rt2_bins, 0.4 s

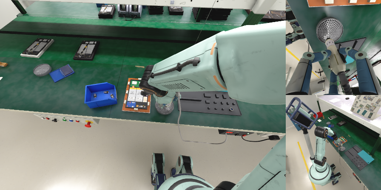R 355 112 124, 27 -37 -89, 77 -46 43, 29, tips 0 -15 144, 22 13 146, -24 14 146. Base. Head 5 58. Camera 50 216 636, 53 5 -85, 9 -100 0

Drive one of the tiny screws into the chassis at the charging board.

0 128 128 125 128 128 128 230 128 128 128 128 128 127 128 128 128 128 128 128 128 128
